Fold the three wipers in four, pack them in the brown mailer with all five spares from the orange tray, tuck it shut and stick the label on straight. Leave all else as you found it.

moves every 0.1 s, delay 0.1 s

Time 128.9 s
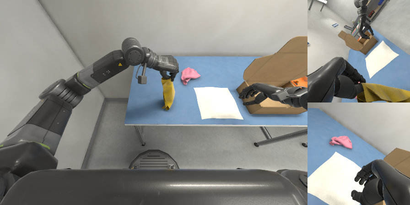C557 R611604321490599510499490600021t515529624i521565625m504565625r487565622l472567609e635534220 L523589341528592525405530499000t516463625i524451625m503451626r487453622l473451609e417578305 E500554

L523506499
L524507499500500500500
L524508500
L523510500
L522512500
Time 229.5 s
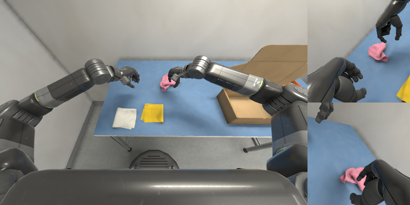C557 R529616360496600506452492587020t515522624i515570625m506543574r490540566l479539560e610570293 L474607350518598512453520414022t515472624i521434625m504435625r487435622l472432609e387579283 E500554

R491509510499491499500t501514497i501489497m500500498r500501498l500500499
R492509510499491499500t500503500i500501500m500500501r500501500l500501500
R493511509499492499500
R493511508499492499500l500500501
R493512506499493499500
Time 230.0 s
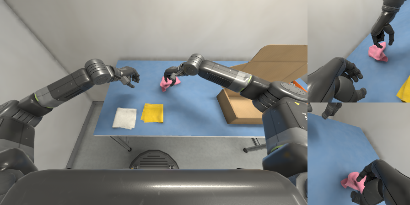C557 R524621365498600503438497578016t515525624i516569625m506543574r490541566l478539559e604571298 L474607350518598512453520414022t515472624i521434625m504435625r487435622l472432609e387579283 E500554

R494512506499494499500
R495512505499494499500
R495511505499495499500
R496509504500495499500
R497507502500496500500e494500504
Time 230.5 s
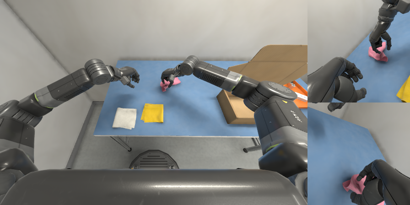C557 R521628368500600500430500571018t515524624i516570625m506543575r490541566l478539560e599574300 L474607350518598512453520414022t515472624i521434625m504435625r487435622l472432609e387579283 E500554

R499503500500498500500
R500500500
hold
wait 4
R501504499
R501510499
